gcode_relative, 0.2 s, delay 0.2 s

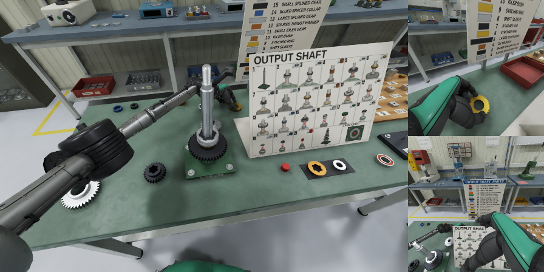R 501 -258 461, 0 61 -79, 100 0 0, 96, tips 15 -12 123, 21 106 124, 4 106 125, -13 107 122, -28 104 102. L 745 -50 19, 0 -62 -79, -100 0 0, 23, tips 16 -20 124, 16 -73 125, 6 -43 71, -10 -40 63, -21 -39 57. Base. Camera 192 10 431, 66 9 -75, 11 -99 -3

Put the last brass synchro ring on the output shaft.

T2 G91 G1 X-9.3 Y10.3 Z30.7 A0.1 B0.1 C-1.4 S8.1
T2 M100 (thumb) -1.0 4.1 1.7
T2 M100 (index) -0.6 -4.6 1.9
T2 M100 (middle) 0.0 -0.1 -2.8
T2 M100 (ring) 0.1 0.1 -2.6
T2 M100 (little) -0.2 -1.0 -0.7
